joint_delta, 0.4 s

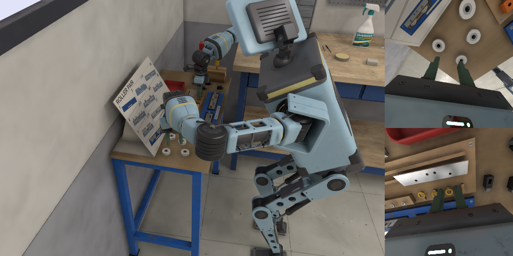R joints 138 50 -118 106 -84 72 -127, 510 -271 26, 1 1 -100, 0 -100 -1, 24. L joints 131 42 -101 101 -84 84 -1, 527 205 71, 0 0 -100, -87 -50 0, 44. Torso joints 337. Base. Camera 243 1217 951, 16 -78 -61, -98 -21 1

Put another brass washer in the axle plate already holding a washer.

R498500499500498498501489 B500500500
